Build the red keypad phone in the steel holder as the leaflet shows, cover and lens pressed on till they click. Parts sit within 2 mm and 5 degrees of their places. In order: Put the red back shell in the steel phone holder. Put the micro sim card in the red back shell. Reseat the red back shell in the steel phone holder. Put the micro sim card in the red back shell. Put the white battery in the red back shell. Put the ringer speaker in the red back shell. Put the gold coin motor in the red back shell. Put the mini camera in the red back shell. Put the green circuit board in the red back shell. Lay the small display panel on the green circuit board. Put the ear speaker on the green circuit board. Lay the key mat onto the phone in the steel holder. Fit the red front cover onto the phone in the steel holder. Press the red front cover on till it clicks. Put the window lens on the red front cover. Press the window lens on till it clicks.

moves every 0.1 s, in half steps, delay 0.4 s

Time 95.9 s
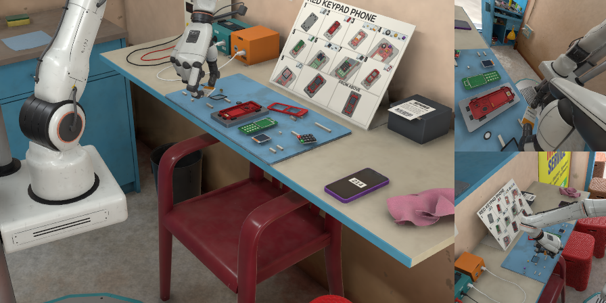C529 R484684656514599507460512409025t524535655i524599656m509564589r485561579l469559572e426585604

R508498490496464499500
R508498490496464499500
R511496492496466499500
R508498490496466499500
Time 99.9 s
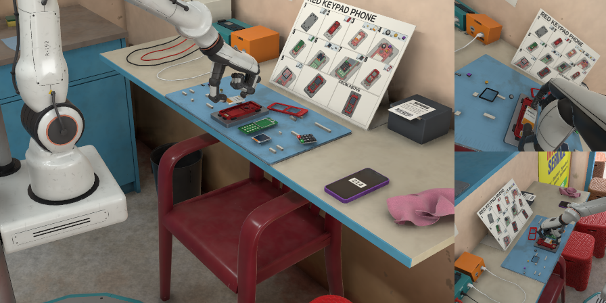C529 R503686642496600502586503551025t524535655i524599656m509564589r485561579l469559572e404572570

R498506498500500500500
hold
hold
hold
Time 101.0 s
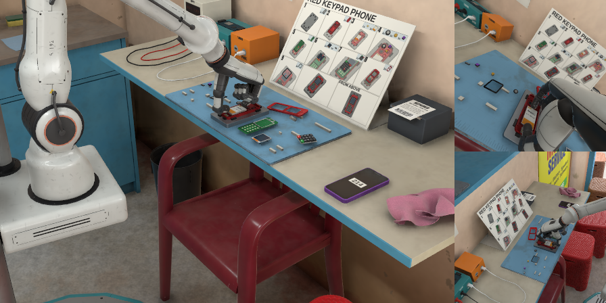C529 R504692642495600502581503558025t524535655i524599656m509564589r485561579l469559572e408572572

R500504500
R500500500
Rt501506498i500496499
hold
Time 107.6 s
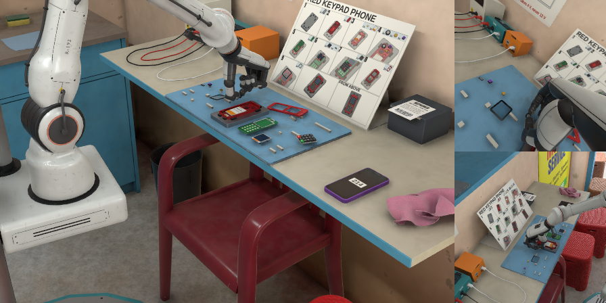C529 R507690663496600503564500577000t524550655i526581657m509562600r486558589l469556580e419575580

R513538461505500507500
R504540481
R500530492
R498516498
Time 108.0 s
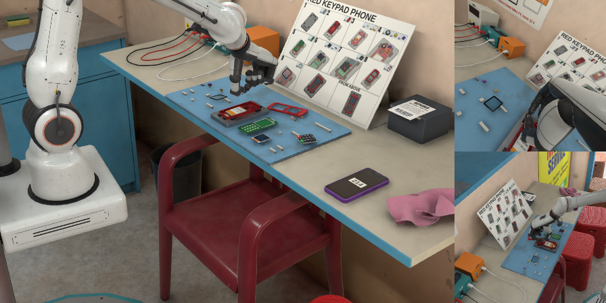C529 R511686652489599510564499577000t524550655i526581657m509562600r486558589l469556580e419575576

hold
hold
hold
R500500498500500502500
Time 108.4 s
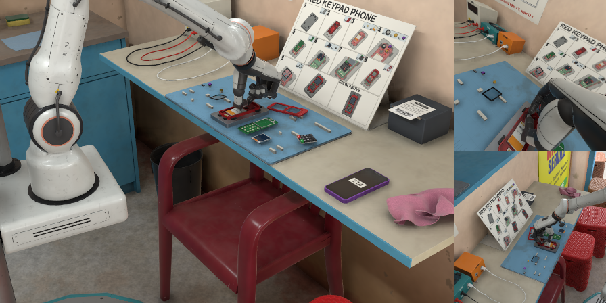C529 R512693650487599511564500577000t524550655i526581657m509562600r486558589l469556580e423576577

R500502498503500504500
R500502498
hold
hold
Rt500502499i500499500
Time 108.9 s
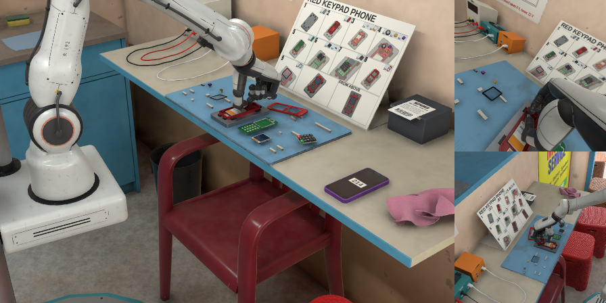C529 R512693650487599511564500577000t524550655i526581657m509562600r486558589l469556580e424576577

Rt500501500
Rt500499500i500501500
Rt500498500
Rt500497500i500503500
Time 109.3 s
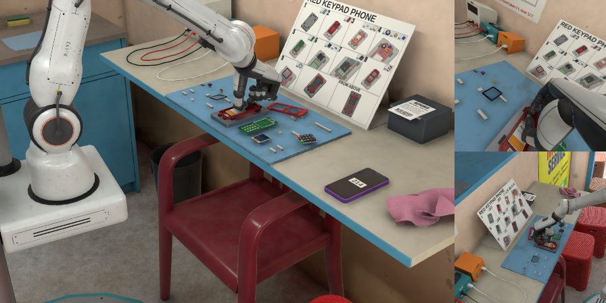C529 R512693650486598512564500577000t524551655i526581657m509562600r486558589l469556580e424576577

Ri499504500m500500502r500500502l500500502
Rm500500503
Rr500500502
hold
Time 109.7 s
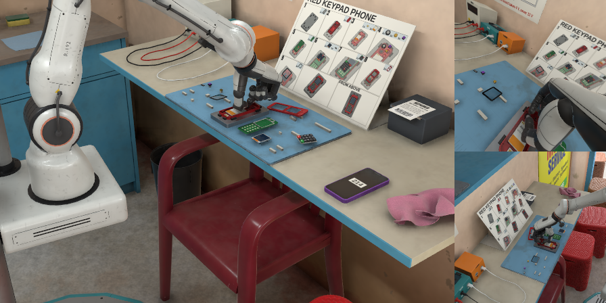C529 R512693650486598512564500577002t524549655i526582657m509562600r486558589l469556580e424576577

R500492498
R500482498
R500466498m500500501r500500501l501499501
R498458498m499500502r500500502
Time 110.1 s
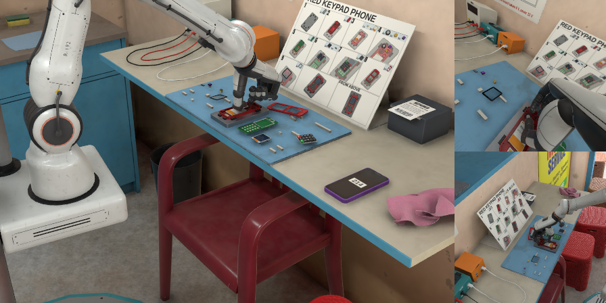C529 R512693650486598512564500577004t524548655i525585657m509561602r486558591l469556582e424576577

R500468498l501500502
Rm500500502
Rr500500501l500500501
hold
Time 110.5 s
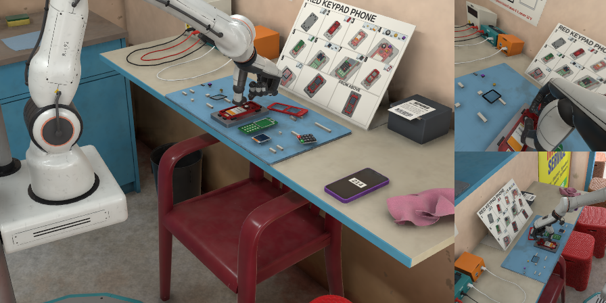C529 R512687649486598512564500577005t524547655i525586657m509561603r486557592l470555583e421575576

R496498501
R490492510504498491500t500502499i500498499m500501499r500500499l501500499
R483486518511496482500i500498500m499501501r500499500l501500500
R478484523514496477500i500498499m500500499r500500499l500500499
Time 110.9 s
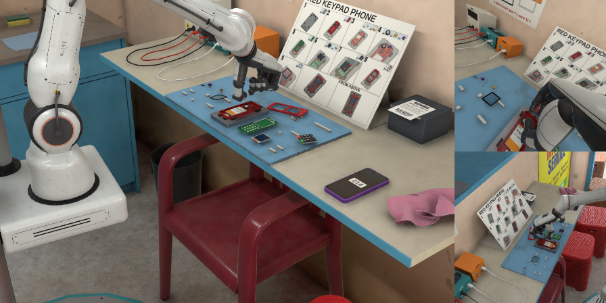C529 R512686649486598512564500577005t524547655i525586657m509561605r486557594l470555584e421575576

R477490527513496475500m500500498r500500498l500500498
R476494531514496477500m500500496r500501497l500501497
R472494536514494479500i500499500r500501497
R471496540512492479500m500500503r500500503l501500503
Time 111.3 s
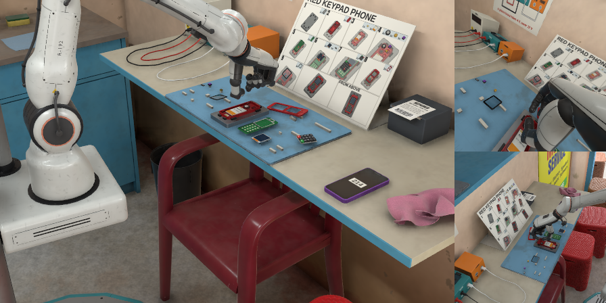C529 R510683654497598518561488578003t524549654i525585657m509562605r486557593l470555584e415574574

R466498556503490485500i500500501m500500503r500500503l500500503
R462500575491486496500m500500503l500500502
R467500572487484505500r500500501l500500501
R481500549487488509500m500500501
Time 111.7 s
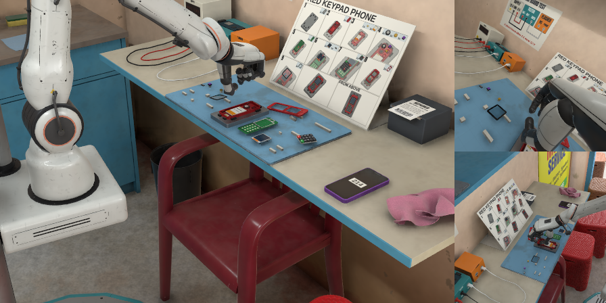C529 R505682663512595528554470579002t524549654i525584656m509561602r486558591l470556582e410573573

R488500531488492511500
R489498529486494513500
R488504533482494514500
R488510535480492514500
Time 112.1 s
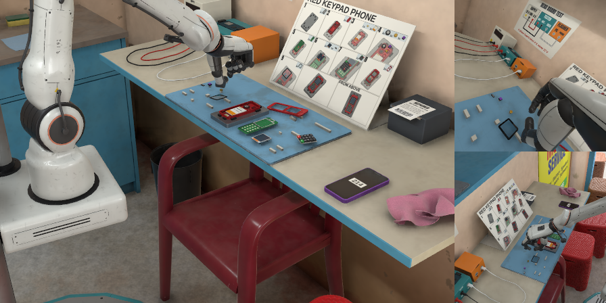C529 R498683676509598520546478586002t524549654i525584657m509561605r486558594l470556585e413574577

R491516526484494511500
R494524513491498508500
R497524505496500503500
R498512498
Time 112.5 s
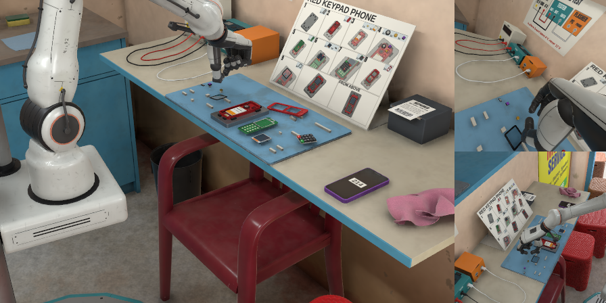C529 R495685683499600506543495590002t524549654i525584657m509561605r486558594l470556585e419576584

hold
hold
hold
R500510498
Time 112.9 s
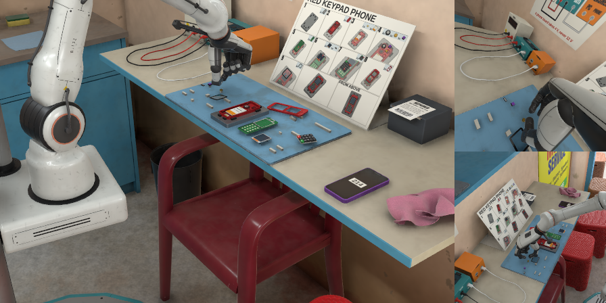C529 R494690685495600501542501591002t524549654i525584657m509561605r486558594l470556585e422578588

R498520498
R497526496
R497522496
R500514498
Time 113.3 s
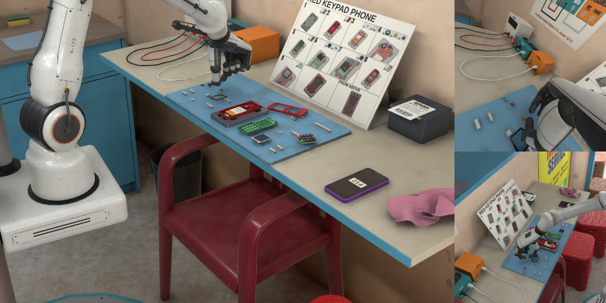C529 R494690684496600501542501591002t524549654i525584657m509561605r486558594l470556585e422578588

R498508498
hold
hold
hold
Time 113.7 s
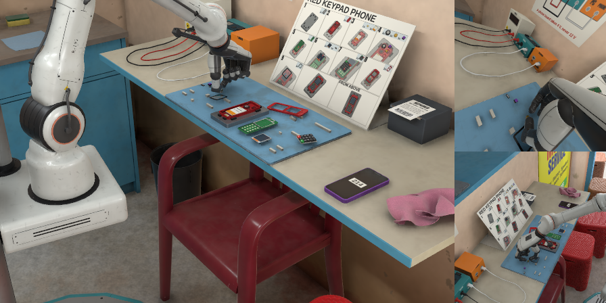C529 R494696684495600501542501591002t524549654i525584657m509561605r486558594l470556585e424579590

R500498498t500504501i501494500
hold
Rt500504500i500494499
Rt500504500i500494500
Rt500504500
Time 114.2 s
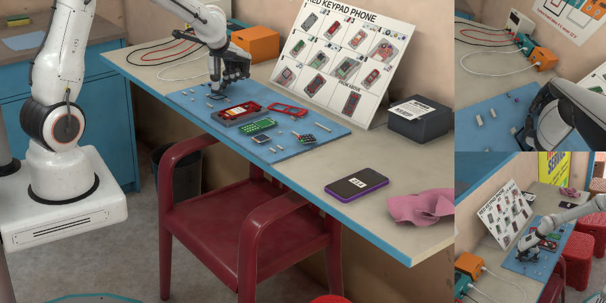C529 R494696684495600501542501591000t524550654i526583657m509561605r486558594l470556585e424579590

Rt500500499i500499499l501500499
Rt501501498i501498498m500501497r500500497l501500497
Rm500500496r500500496l501500496
Rt500504499i500496499m500500495r500500496l500500496
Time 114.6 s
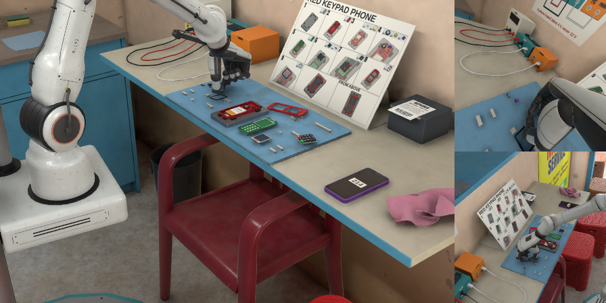C529 R494696685495600501542501591000t524554656i526577658m509561605r486558594l470556585e424579590

Rm500500496r499500496l500501497
Rm500501497r499501497l500501497
Ri501497498m500500498r500501497
hold
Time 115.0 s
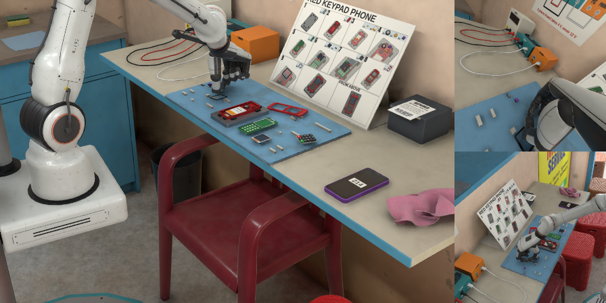C529 R494696685495600501542501591000t525553655i526577657m509562601r486557590l470556581e424579590

R500496498
R500490498
R500478498
R500464498
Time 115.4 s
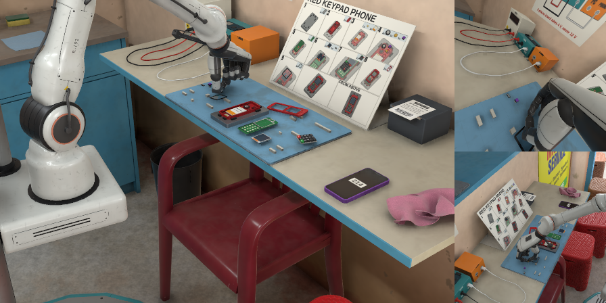C529 R494696685495600501542501591000t524553655i526577657m509562598r486558586l470557578e424579590

R505454485500504500500
R517450462498512502500
R528460437497522505500
R540480421495528505500
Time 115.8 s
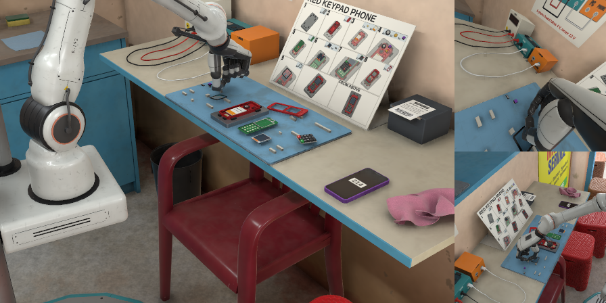C529 R494692684495600501542501591000t524553656i527577657m509562597r486558586l470557578e422578589

R542496414493532505500
R542500412493532505500
R542500412493532505500
R542500410491532504500
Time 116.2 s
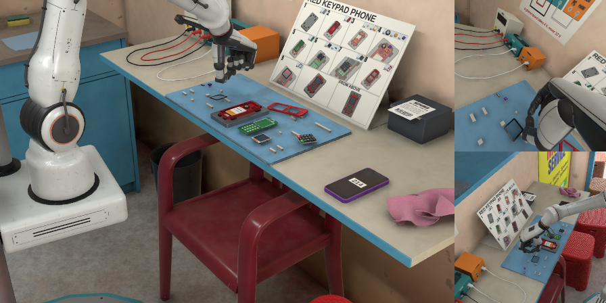C529 R500684673493600501555503583000t524553656i527577657m509562597r486558586l470557578e418575582

R539510417491528504500
R530528435493522504500
R518538458494516501500
R506538480t501504498
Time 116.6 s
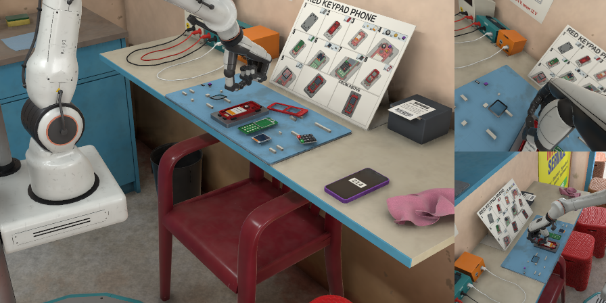C529 R509684654489599499574509567000t524553656i527577657m509562597r486558586l470557578e417574578

R501526496
R500510500
hold
hold
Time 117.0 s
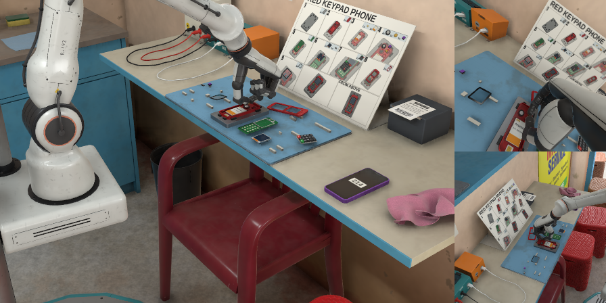C529 R514691644486599497581513557000t524553656i527577657m509562597r486558586l470557578e419575578

R498502498
R498506498498500500500
hold
hold
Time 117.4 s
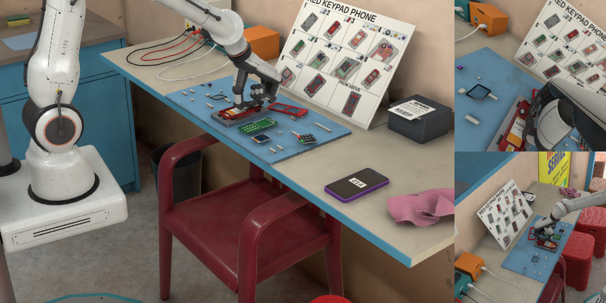C529 R514693644487599497581513557000t524553656i527577657m509562597r486558586l470557578e420575578

hold
hold
hold
R497502496
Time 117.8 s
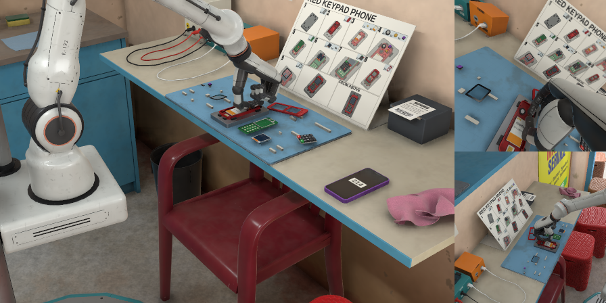C529 R514693644487599496581512557000t524553656i527577657m509562597r486558586l470557578e420575578

R497500496t501503498i500498499
Rt500501500i500499500
Rt500499500i500501500
Rt500498500
R498500498t500497500i500503500
Rt500497500i500503500
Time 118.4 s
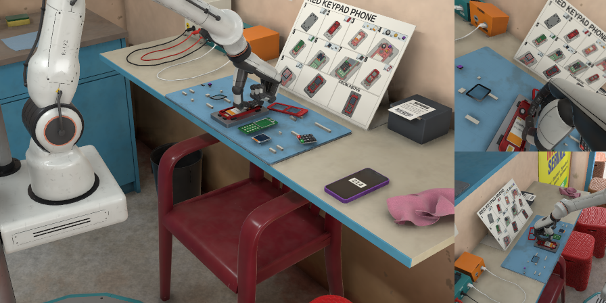C529 R514693644487599496581513557000t524553655i526577657m509562597r486558586l470557578e420575578

Rt500496500i499507500m500500501r500500501l500500501
Rt500499499i499507500m500500503r500500503l500500502
Rm500499505l501498504
Ri499504501m499499505r500500503l501498504
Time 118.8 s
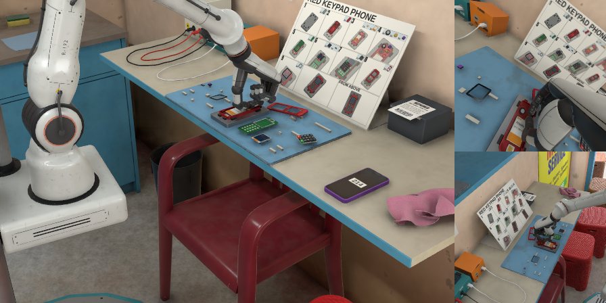C529 R514693644487599496581513557000t524550656i527579656m509562597r486558586l470557578e420575578

R500498498m499500503r499500503l501499503
R500492498i499502501m500501503r499500503l500500502
R500482498m500501502r500500503l500500502
R500466498i499499500r500499502
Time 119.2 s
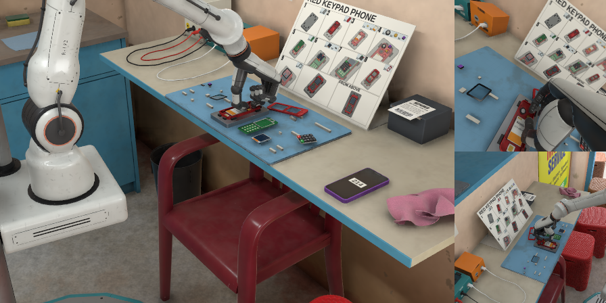C529 R514693644487599496581513557002t524549655i526584656m509561602r486558590l470555582e420575578

R500456498i500498500
R500468498
Rm500500501
hold
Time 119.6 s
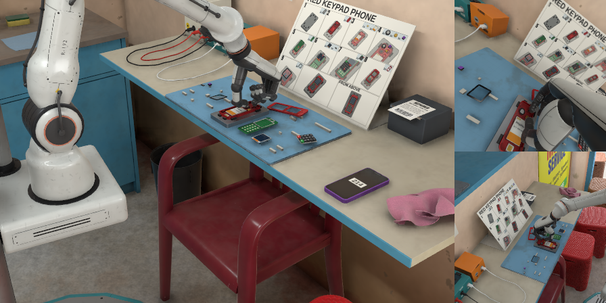C529 R514689644487599496581513557004t524549655i525586657m509562605r486558593l470555585e418575577

hold
R492494510505490495500
R483490520510480488500
R478488523513476483500
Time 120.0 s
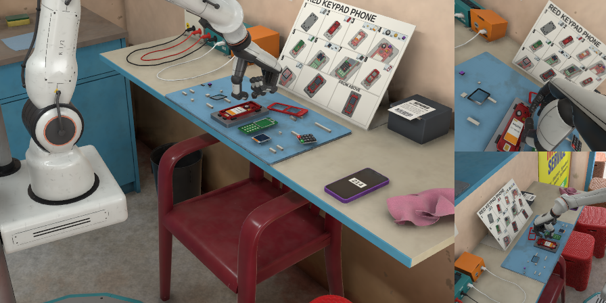C529 R514685644487599496581513557003t524549655i525585657m509561605r486557594l470555585e417574576

R476492525513474483500
R477494527513474483500
R477496527513472483500
R477496527511470484500
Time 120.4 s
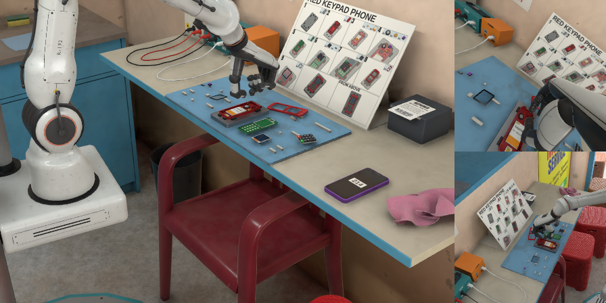C529 R511684648495600500574504567003t524549655i525585657m509561605r486557594l470555585e414573575

R477496529511470486500
R478496531509470486500
R478496531508470486500
R476496533508468486500
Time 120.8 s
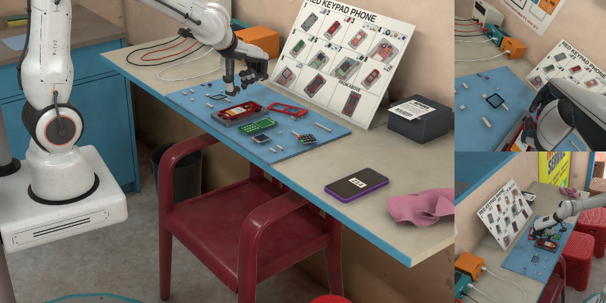C529 R507683655507599509557489581003t524549655i525585657m509561605r486557594l470555585e410573573

R476498535506468489500
R477498537502466491500
R477498537498466492500
R477500537497466494500
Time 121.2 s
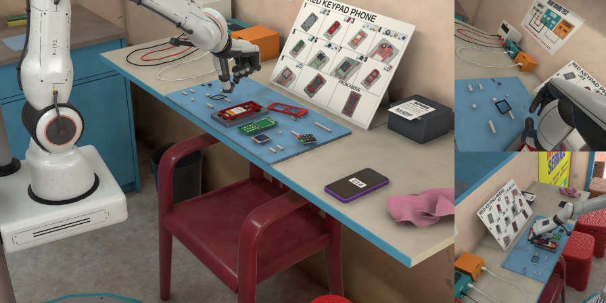C529 R502682663515597516535479592003t524549655i525585657m509561605r486557594l470555585e411573573

R477500539495466497500
R477500541494464499500
R479500539492466502500
R479500539491466504500
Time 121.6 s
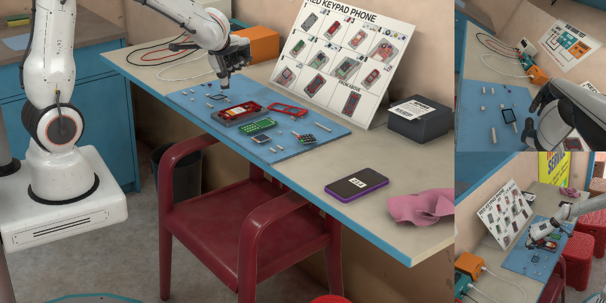C529 R497682671517597519509479597003t524549655i525585657m509561605r486557594l470555585e415574577

R481502538489468506500
R481502538487468507500
R481502536485470509500
R481502536485470509500
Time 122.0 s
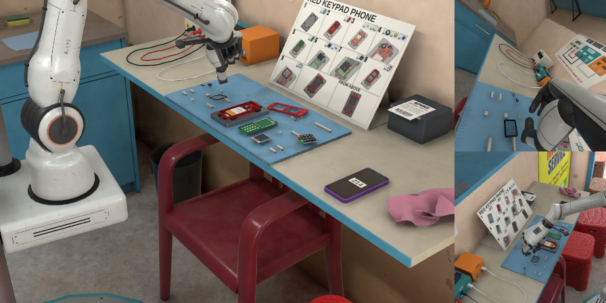C529 R492682680512598517482486597003t524549655i525585657m509561605r486557594l470555585e422577583

R483506536486470511500
R483508536486470511500
R484512534486472511500
R488518523491482508500
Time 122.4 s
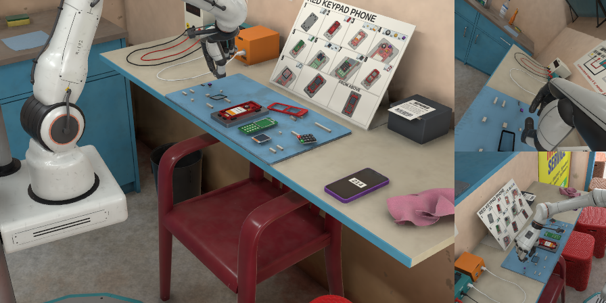C529 R488683688504600507460495592003t524549655i525585657m509561605r486557594l470555585e430582593

R494524509497492505500
R496516501498496502500
hold
hold
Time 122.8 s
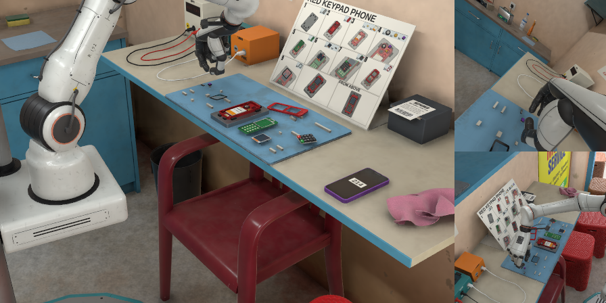C529 R484687695497600497443501582003t524549655i525585657m509561605r486557594l470555585e439591604

hold
hold
R499508496
R499520496
R499524496
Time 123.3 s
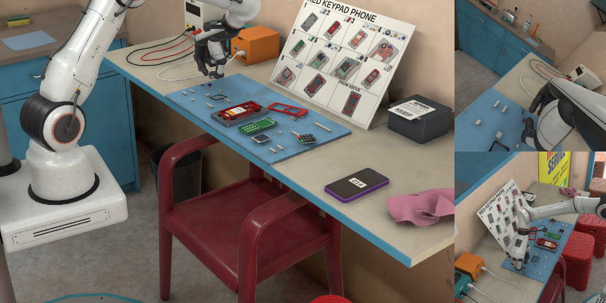C529 R484689696496600496441501581003t524549655i525585657m509561605r486557594l470555585e440593606

R499520496
R497514496
R497508496
R500502498502500500500
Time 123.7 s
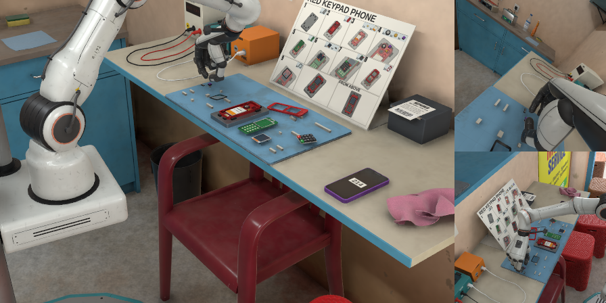C529 R484693695496600496441501581003t524549655i525585657m509561605r486557594l470555585e440594606

R500500498
hold
hold
Rt500502500i500497500
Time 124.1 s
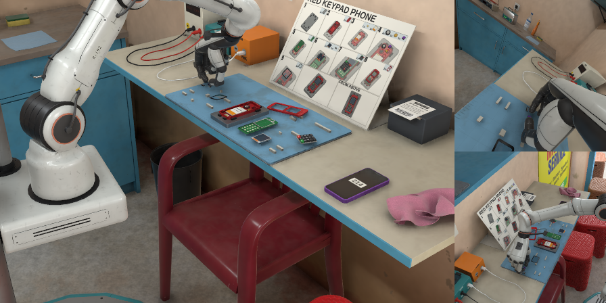C529 R484695695496600496441501581003t524549655i525585657m509561605r486557594l470555585e441594607

Rt500505500i501494500
hold
Rt500504500i501494499
Rt500503500i500494499
Rt500499500i500499500
